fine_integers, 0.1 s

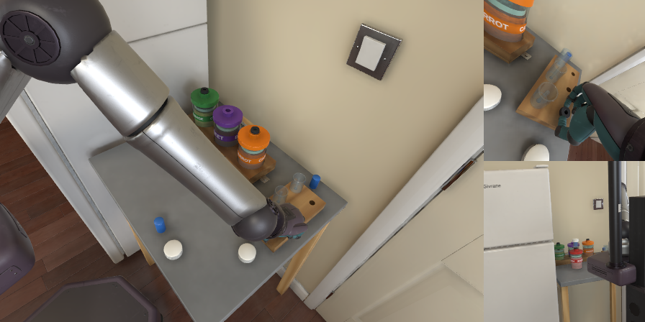R 498 -398 33, 0 0 -100, 95 -30 0, 10, tips 18 28 107, 18 63 108, 6 44 66, -10 40 59, -21 40 53. Camera 171 -468 630, 58 34 -74, 57 -82 7
49763,-39828,3301,25349,18553,24,1010,1762,2805,10654,1798,6261,10788,638,4370,6619,-963,3985,5885,-2125,3981,5293

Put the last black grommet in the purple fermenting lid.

50560,-38675,8060,25387,18762,-157,617,1686,2931,10545,1882,5679,10523,637,4470,6365,-972,3996,5854,-2086,3973,5284
